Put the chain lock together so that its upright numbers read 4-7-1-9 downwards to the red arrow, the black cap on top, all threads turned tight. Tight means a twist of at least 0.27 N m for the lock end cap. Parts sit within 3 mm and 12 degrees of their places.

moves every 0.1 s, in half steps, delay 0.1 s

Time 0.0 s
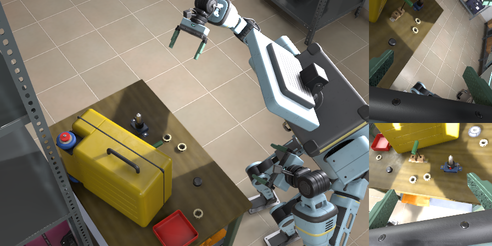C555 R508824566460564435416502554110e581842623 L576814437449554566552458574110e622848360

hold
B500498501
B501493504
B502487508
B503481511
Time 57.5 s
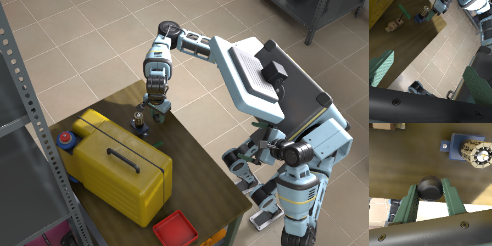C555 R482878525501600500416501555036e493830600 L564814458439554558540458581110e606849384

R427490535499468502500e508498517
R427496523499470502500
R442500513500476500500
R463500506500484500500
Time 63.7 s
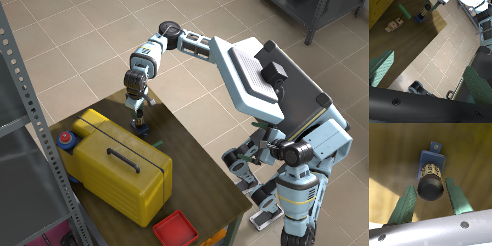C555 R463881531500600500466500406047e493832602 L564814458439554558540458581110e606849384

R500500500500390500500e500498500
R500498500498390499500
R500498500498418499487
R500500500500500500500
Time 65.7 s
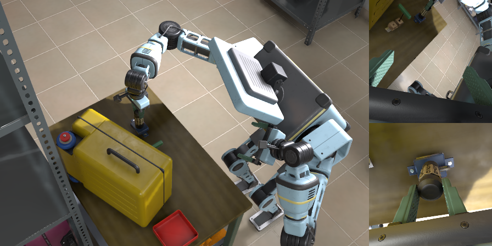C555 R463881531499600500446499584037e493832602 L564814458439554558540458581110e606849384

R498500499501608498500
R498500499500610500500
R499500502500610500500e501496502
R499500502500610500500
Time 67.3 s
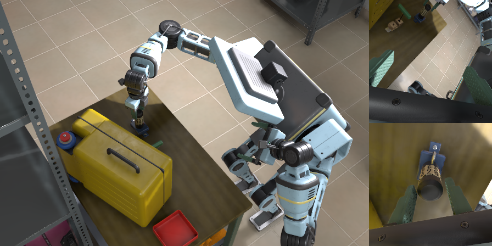C555 R463881532499600500536500593046e494831602 L564814458439554558541458581110e606849384

R500500500500390500500e500500500
R500500500498390499500
R500500500498390499500
R500500500500390500500e500498500
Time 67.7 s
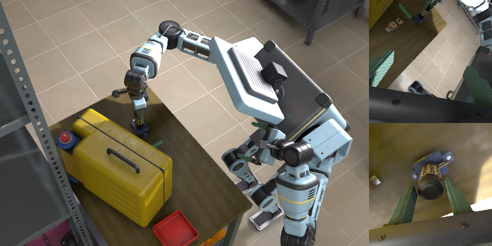C555 R463881531500600500465500594046e493832602 L564814458439554558540458581110e606849384

R500500500499392502500
R500500500498396501500
R500500500498420499500
R500500500500448500500
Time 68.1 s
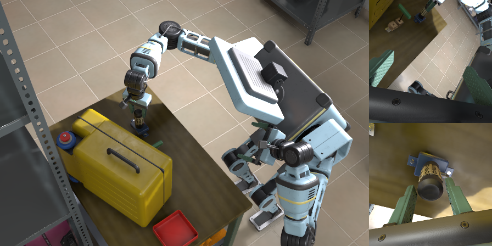C555 R463881531500600499405500531046e494832602 L564814458439554558540458581110e606849384

R500500500500462500500e501494502
R500500500500464500500
R500500500500464500500
R500500500500464500500
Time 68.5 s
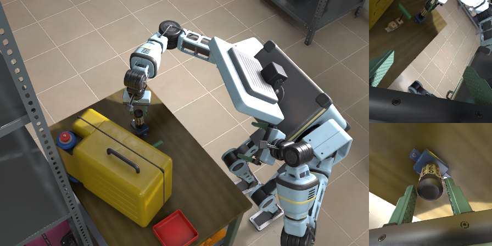C555 R463881531500600500400500501046e494832602 L564814458439554558540458581110e606849384

R500500500500466500500
R500500500500464500500
R500500500500464500500
R500500500499464502500
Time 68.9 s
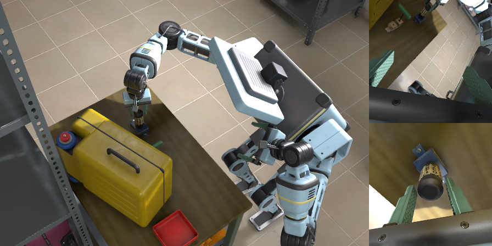C555 R463881531501600500404500473046e493832602 L564814458439554558540458581110e606849384

R500500500498464501500
R500500500498460499500
R500500500500434500500e500496500
R500500500500406500500
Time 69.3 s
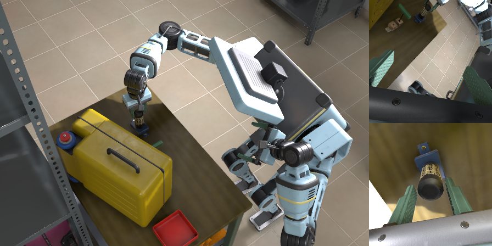C555 R463881531500600499417500444046e493833602 L564814458439554558540458581110e606849384

R500498500500394500500
R500500500500390500500e500502500
R500500500498390501500
R500500500498390501500
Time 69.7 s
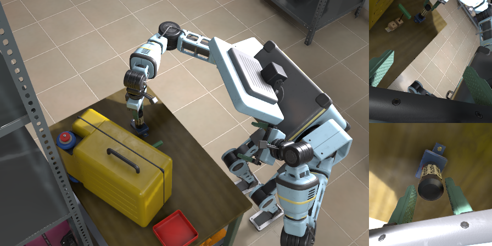C555 R463881531501600500483500402046e493833602 L564814458439554558540458581110e606849384

R500502500500390500500e500496500
R500502500500406500488
R500498500500484500500
R500500500502566501500
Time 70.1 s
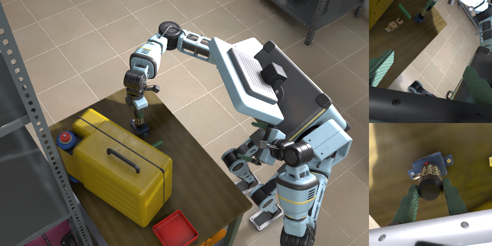C555 R463881531501600500550500413037e493832602 L564814458439554558540458581110e606849384

R500500500502602501500
R500500500501608498500e501498502
R500500500502610499500
R500500500502610499500
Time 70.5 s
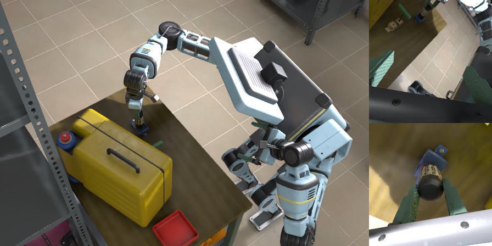C555 R463881531501600500477500403037e493833602 L564814458439554558540458581110e606849384

R500500500502610499500e501496502
R500500500502610499500
R500500500502610499500
R500500500502610499500
